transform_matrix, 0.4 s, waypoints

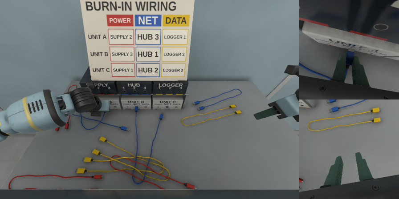R 410 -384 200, 29 10 -95, 34 -94 0, 28. L 555 233 34, 47 0 -88, 1 -100 1, 14. Base. Head 0 48. Camera 164 0 547, 67 0 -74, 0 -100 0
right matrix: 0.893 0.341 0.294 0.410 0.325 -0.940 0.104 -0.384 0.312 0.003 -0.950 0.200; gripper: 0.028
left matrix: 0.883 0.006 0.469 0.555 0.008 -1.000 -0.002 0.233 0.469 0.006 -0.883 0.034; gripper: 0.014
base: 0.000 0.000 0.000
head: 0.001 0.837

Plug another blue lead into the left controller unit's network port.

right matrix: 0.893 0.341 0.294 0.410 0.325 -0.940 0.104 -0.384 0.312 0.002 -0.950 0.199
left matrix: 0.881 0.006 0.474 0.563 0.007 -1.000 -0.002 0.233 0.474 0.005 -0.881 0.034; gripper: 0.000
